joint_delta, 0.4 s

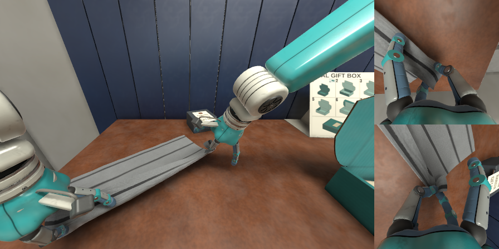R joints 92 35 -115 102 52 -39 150, 486 -85 77, 40 21 -89, 74 -65 17, 0, tips 0 -5 122, 75 0 122, 0 5 122, -76 0 122. L joints 90 50 -121 136 -123 57 -31, 272 215 64, 5 4 -100, -81 -59 -7, 0, tips 0 1 124, 75 0 122, 0 -8 124, -76 0 122. Torso joints 501. Base. Head 0 28. Camera 168 0 322, 88 0 -47, 0 -100 0

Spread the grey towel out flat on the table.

R493501469515532504487500t500515491i500500500m500479486r500500500 L439461504479470484523500t500482487i500500500m500525483r499500500 T503 B500500500 E500500
